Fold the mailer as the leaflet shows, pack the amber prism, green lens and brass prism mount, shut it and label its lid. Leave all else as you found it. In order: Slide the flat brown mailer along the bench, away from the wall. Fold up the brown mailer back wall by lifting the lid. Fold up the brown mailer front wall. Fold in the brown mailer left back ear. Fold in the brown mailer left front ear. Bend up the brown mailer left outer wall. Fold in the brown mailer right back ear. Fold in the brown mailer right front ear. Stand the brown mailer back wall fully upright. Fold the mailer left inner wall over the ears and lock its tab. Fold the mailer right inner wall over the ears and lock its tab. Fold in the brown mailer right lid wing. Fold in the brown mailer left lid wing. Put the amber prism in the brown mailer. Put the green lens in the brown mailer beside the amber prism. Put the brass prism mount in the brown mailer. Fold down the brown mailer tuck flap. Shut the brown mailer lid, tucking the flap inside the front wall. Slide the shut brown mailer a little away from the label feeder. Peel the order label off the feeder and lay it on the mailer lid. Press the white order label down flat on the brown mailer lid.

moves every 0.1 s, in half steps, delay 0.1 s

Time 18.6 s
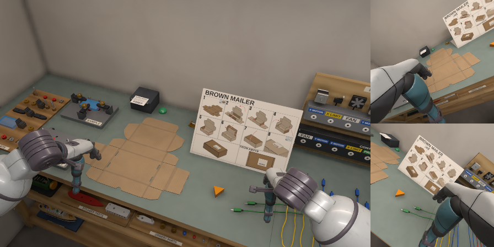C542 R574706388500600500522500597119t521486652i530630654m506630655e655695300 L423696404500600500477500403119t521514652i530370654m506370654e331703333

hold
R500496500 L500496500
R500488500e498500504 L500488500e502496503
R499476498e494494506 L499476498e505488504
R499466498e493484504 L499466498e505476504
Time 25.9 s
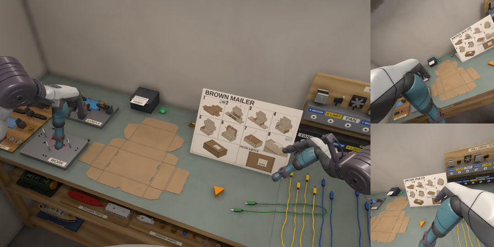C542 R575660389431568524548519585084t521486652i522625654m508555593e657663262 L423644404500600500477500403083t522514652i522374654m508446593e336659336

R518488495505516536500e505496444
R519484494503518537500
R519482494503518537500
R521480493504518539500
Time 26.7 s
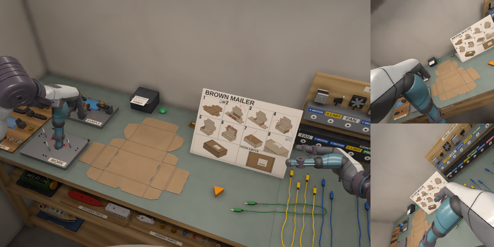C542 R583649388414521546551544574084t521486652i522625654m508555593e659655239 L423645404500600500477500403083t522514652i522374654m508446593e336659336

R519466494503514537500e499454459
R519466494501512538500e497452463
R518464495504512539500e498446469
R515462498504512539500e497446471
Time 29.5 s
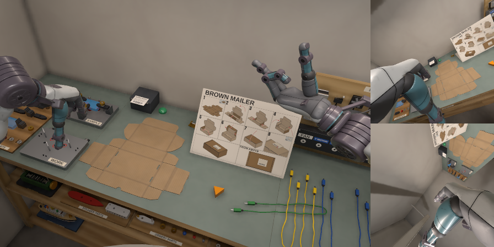C542 R553587408448424539442564550084t521486652i522625654m508555593e637577271 L423644404500600500477500403083t522514652i522374654m508446593e336660336

R444498507492478509500e481490543
R450500506492480509500e483492539
R454500504493482508500e485492534
R457500502494484506500e486494531
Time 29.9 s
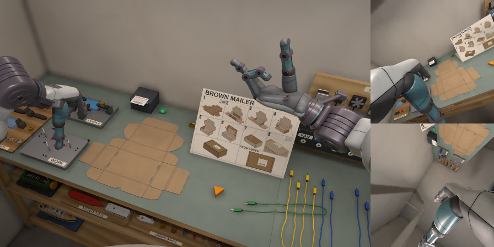C542 R542586409449422535431562537084t521486652i522625654m508555593e633576279 L423644404500600500477500403083t522514652i522374654m508446593e336660336

R464504502493486504500
R473500502494488506500
R478500501496492505500
R484502500497494502500
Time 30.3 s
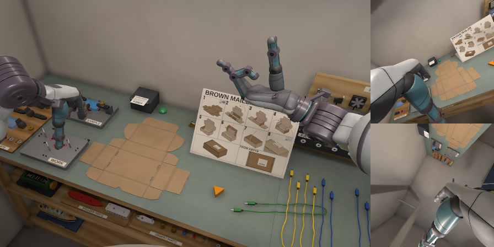C542 R535587409449422535426561528084t521486652i522625654m508555593e631575284 L423644404500600500477500403083t522514652i522374654m508446593e336660336

R490500499
R497500499500498500500
hold
hold
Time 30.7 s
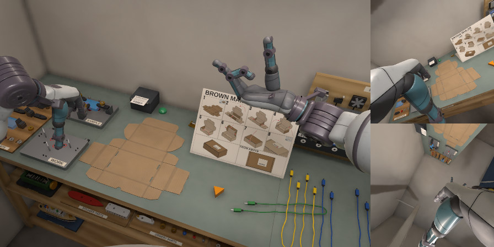C542 R534587409448422534425561526084t521486652i522625654m508555593e630574285 L423644404500600500477500403083t522514652i522374654m508446593e336660336

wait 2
R501498502
R508498502497502502500
R516498504493504504500
R525496507491506508500
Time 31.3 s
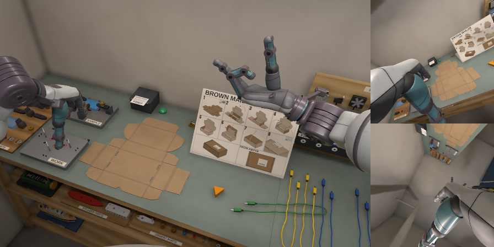C542 R535587410449422536425561526084t521486652i522625654m508555593e631575284 L423644404500600500477500403083t522514652i522374654m508446593e336660336

R532494507487508510500
R540496509484510512500
R548496512481512515500
R555498512479514516500
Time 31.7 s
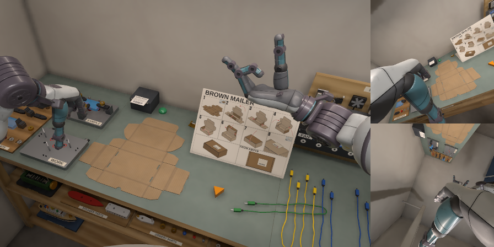C542 R543586412457422547422558525084t521486652i522625654m508555593e634576279 L423644404500600500477500403083t522514652i522374654m508446593e336660336

R562498511477514520500
R568502510473514525500e517508461
R573506507469516527500e518508455
R578510504467516531500e521514451
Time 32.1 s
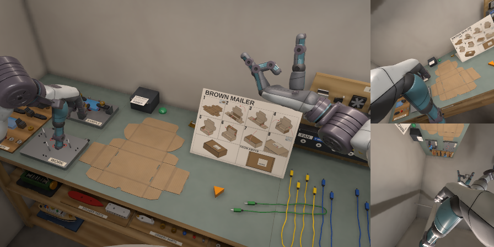C542 R559587416478429567415548523084t521486652i522625654m508555593e637578271 L423644404500600500477500403083t522514652i522374654m508446593e336660336

R583514501465516536500e523520448
R586526497461516541500e523524448
R585530491460514543500e524526445
R582538486459512549500e524530445
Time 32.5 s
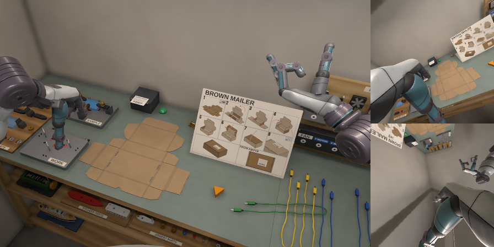C542 R576591416501444583408532522084t521486652i522625654m508555593e642583260 L423644404500600500477500403083t522514652i522374654m508446593e336660336

R576546480456510553500e523534443
R566554474455510558500e525540442
R556560468454508561500e524544445
R543568462454504565500e522548446
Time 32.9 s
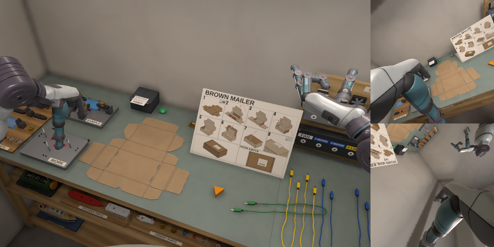C542 R592603412523478595403501524084t521486652i522625654m508555593e648592248 L423644404500600500477500403083t522514652i522374654m508446593e336660336

R527570455453500571500e520552447
R508572449452496573500e521558449
R489568444451492576500e520562454
R468566440451488579500
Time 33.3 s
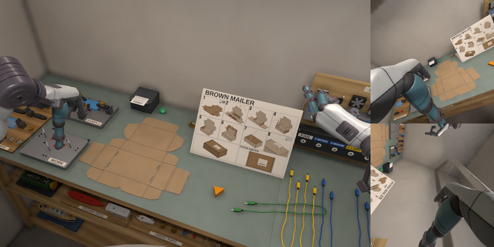C542 R596620402521524595413461530084t521486652i522625654m508555593e652605237 L423644404500600500477500403083t522514652i522374654m508446593e336660336

R462558441456486576500
R481554458470488556500
R519560485491496528500
R548572507506506506500
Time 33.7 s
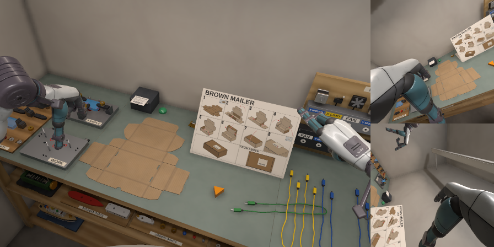C542 R590633390495553585435434538084t521486652i522625654m508555593e656623231 L423644404500600500477500403083t522514652i522374654m508446593e336660336

R557580516510510497500
R554584518509512495500
R544584516504510502500
R534576520500510512500e500594507
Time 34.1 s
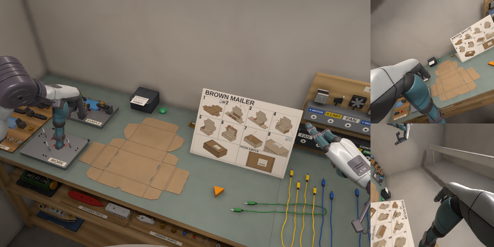C542 R602650394501548588438431538084t521486652i522625654m508555593e658645231 L423644404500600500477500403083t522514652i522374654m508446593e336660336

R534554527500512516500e497582515
R539524535502516520500e498564520
R543506540503520521500e496552525
R542506541500520521500e496550530
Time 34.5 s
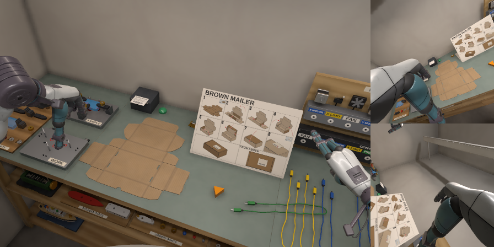C542 R610659400503547588451424542084t521486652i522625654m508555593e658661235 L423644404500600500477500403083t522514652i522374654m508446593e336660336

R536508542498520520500e495550535
R528514544498518520500
R521514545497516518500
R513520548494514517500e495538547
